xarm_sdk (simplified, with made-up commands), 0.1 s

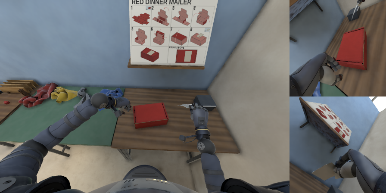R 474 -281 1053, 88 -9 -47, 47 3 88, 0, tips 15 42 124, 21 52 126, 4 54 125, -12 46 121, -28 49 109. L 470 128 1009, 0 0 -100, -75 66 0, 16, tips 15 -32 125, 21 -62 125, 4 -62 125, -13 -62 122, -28 -65 109. Base. Head 1 49. Camera 129 1 1545, 66 1 -75, 1 -100 0
right.set_servo_cartesian([473.5, -280.7, 1053.4, 118.0, 4.2, 86.2])
right.set_gripper_position(0)
right.move_thumb(15.0, 42.3, 124.3)
right.move_index(20.8, 52.3, 125.9)
right.move_middle(4.3, 54.4, 125.5)
right.move_ring(-12.4, 45.6, 121.1)
right.move_little(-27.5, 49.3, 109.1)
left.set_servo_cartesian([469.6, 128.0, 1008.6, 180.0, -0.1, -131.0])
left.set_gripper_position(138)
left.move_thumb(14.6, -31.6, 124.6)
left.move_index(20.7, -62.1, 125.2)
left.move_middle(3.8, -62.3, 124.8)
left.move_ring(-12.7, -62.1, 121.9)
left.move_little(-27.7, -64.5, 109.3)
base.move(0.0, 0.0, 0.0)
head.move(0.7, 48.7)

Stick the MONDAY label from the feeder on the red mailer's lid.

right.set_servo_cartesian([466.1, -224.4, 1055.4, 117.5, 4.1, 87.7])
right.move_thumb(17.0, 57.3, 118.3)
right.move_index(19.9, 41.3, 121.9)
right.move_middle(4.3, 49.4, 122.5)
right.move_ring(-12.4, 45.7, 121.2)
left.set_servo_cartesian([469.5, 128.1, 1008.6, 180.0, -0.1, -131.0])
left.set_gripper_position(139)
left.move_thumb(14.9, -31.7, 124.2)
left.move_index(20.7, -62.3, 125.2)
left.move_middle(3.9, -62.4, 124.8)
left.move_ring(-12.7, -62.0, 121.9)
left.move_little(-27.6, -64.7, 109.3)
head.move(0.5, 48.7)
